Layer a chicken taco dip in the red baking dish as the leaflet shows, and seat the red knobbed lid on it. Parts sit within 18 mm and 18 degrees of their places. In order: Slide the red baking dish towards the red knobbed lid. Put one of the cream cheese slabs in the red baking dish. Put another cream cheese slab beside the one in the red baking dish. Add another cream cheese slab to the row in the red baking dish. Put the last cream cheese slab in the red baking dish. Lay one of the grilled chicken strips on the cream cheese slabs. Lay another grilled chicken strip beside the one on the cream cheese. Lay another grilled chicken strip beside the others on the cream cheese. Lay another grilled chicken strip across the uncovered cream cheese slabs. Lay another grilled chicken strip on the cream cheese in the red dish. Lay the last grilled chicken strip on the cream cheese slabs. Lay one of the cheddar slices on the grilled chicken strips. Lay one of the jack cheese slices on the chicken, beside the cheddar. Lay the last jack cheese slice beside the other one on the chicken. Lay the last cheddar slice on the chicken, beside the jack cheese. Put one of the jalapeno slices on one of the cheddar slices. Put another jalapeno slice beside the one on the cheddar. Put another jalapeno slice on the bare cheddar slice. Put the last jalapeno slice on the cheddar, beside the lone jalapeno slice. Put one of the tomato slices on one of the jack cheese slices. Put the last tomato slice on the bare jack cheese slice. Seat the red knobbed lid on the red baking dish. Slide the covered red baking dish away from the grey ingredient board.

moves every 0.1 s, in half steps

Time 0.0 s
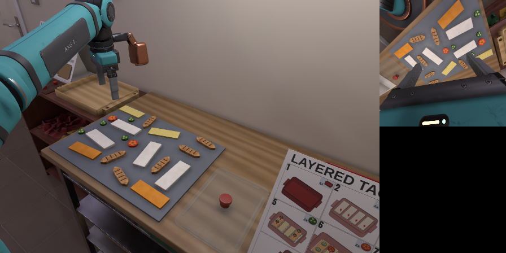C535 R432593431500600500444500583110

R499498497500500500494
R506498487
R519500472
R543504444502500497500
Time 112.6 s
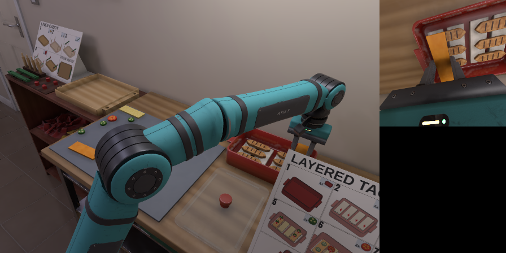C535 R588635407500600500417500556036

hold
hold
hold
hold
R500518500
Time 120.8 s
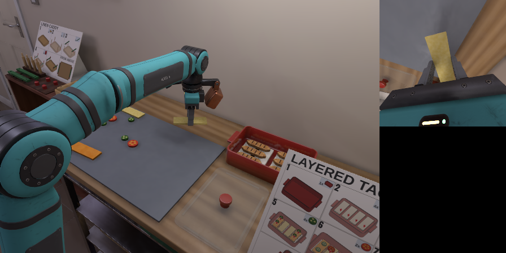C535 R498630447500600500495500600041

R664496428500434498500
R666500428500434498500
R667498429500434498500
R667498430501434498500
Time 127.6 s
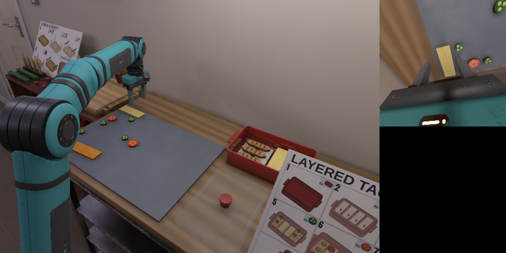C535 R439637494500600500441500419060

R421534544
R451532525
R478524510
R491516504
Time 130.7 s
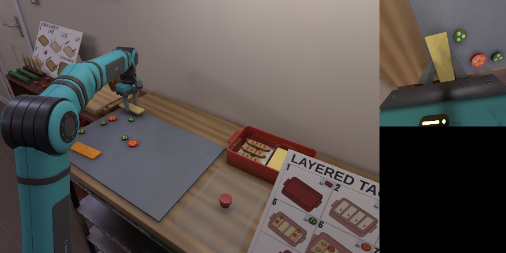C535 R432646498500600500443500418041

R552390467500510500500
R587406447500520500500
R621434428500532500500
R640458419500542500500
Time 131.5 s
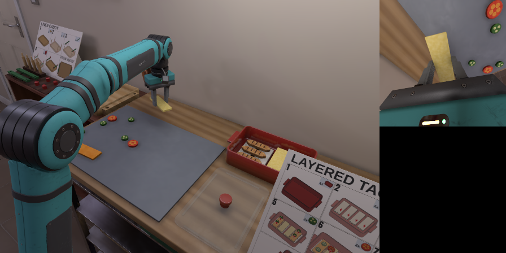C535 R470630477499600500414499450041

R653498411499562497500
R653498411501562498500
R653498411500562500500
R654498409500562500500
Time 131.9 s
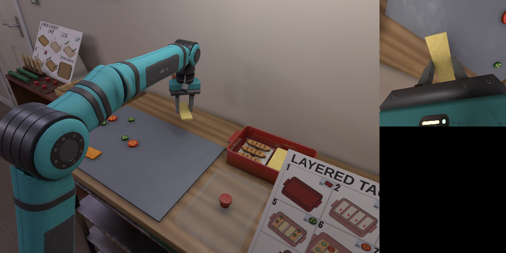C535 R495630463499600500402499482041

R653498408499562498500
R652498408498562498500
R653498410498562498500
R653498411500562498500
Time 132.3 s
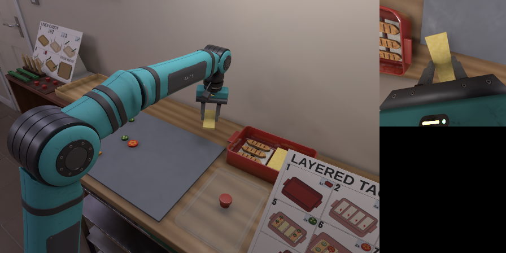C535 R519630449499600500401499516041

R654498411500562498500
R655498410500560498500
R654502410499552498500
R652504412499542498500
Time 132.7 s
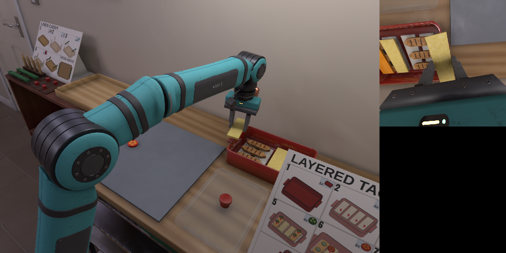C535 R544630435499600501411499546041

R637512420499530498500
R618518432499520498500
R583524451
R551526469
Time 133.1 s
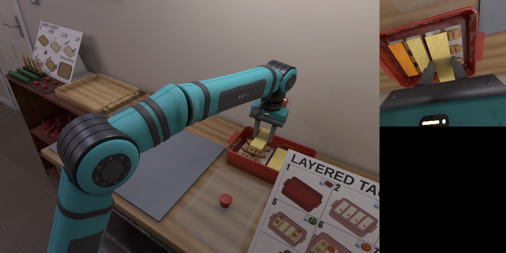C535 R562633425500600501417499556041

R523520484
R507514493
hold
hold
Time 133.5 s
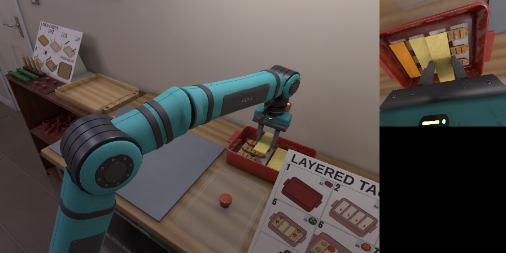C535 R564636423500600500417500556041

R500500500
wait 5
R497498499
hold
hold
R497518499
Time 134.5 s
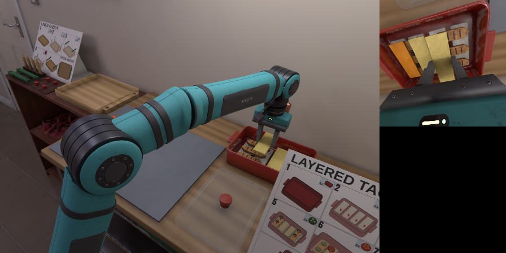C535 R564636424500600500417500556041

R497540499
R497556499
R497556499
R496542498
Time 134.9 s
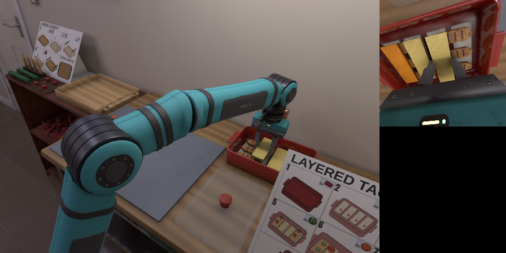C535 R564644424500600500417500556041

R498528497
R499514498
hold
hold
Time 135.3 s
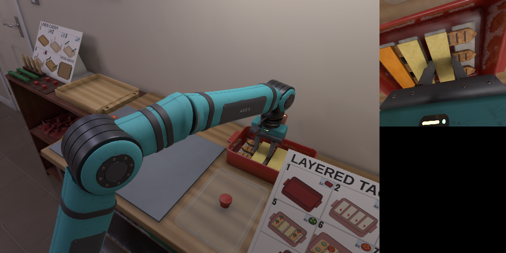C535 R564648424500600500417500556041

hold
hold
R499498498500500500507
hold
hold
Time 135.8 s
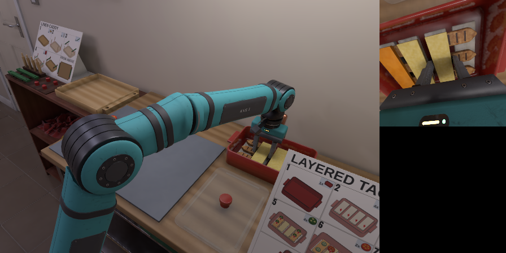C535 R564648424500600500417500556048

hold
R497486499
R497466499
R494440499
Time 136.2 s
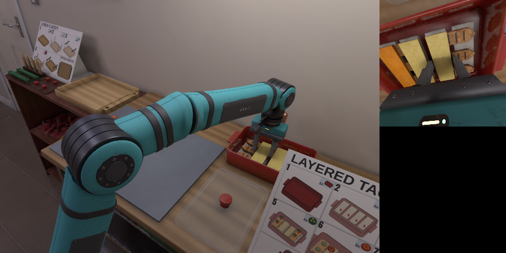C535 R564645424500600500417500556048

R486416497
R458412499500496500500
R413424501500490500500
R371448502500480500500
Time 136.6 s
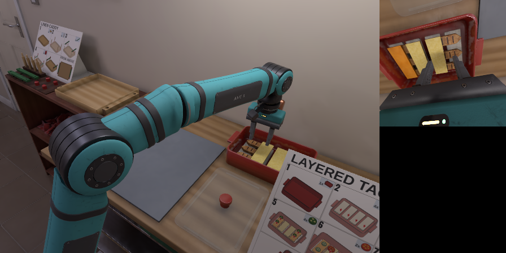C535 R556633424500600500416500554048

R345472503500470500500
R332490505500458500511
R328500504500450500500
R326502504501442502500
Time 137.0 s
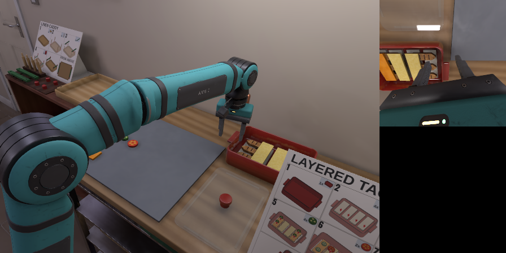C535 R529631425501600500406501533059

R327504502501440502500
R327504502501438502500
R327504504500438502500
R325504504500436502500
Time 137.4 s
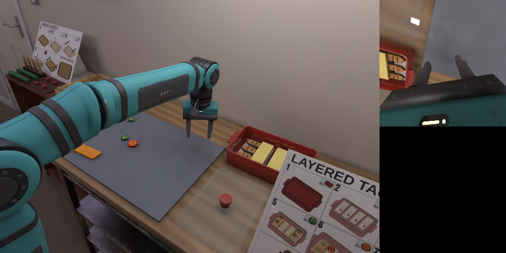C535 R502632426501600500400501499059

R326504504500436502500
R326504503500438502500
R326504503500438502500
R327504503500438502500
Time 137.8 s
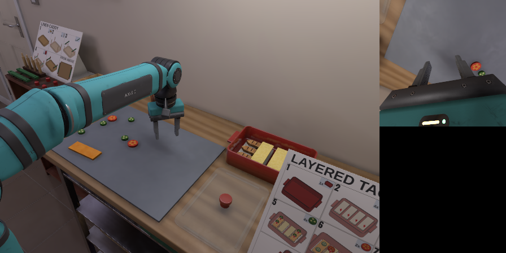C535 R474633427501600500406501465059

R326504505499436502500
R325504504501436503500
R325504504501438503500
R326502503501440503500
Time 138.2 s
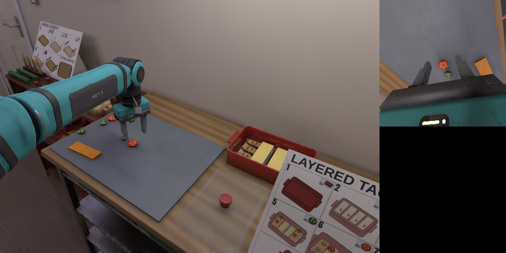C535 R446634428501600500424501435059

R325504502500440503500
R325506503500446503500
R326510504501454501500
R338518504501466502500
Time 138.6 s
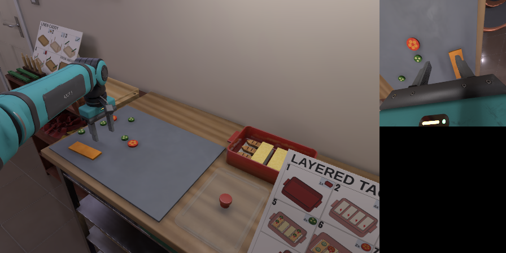C535 R418635429501600500446501416059

R357526503501478502500
R391532501
R431532500
R463528500
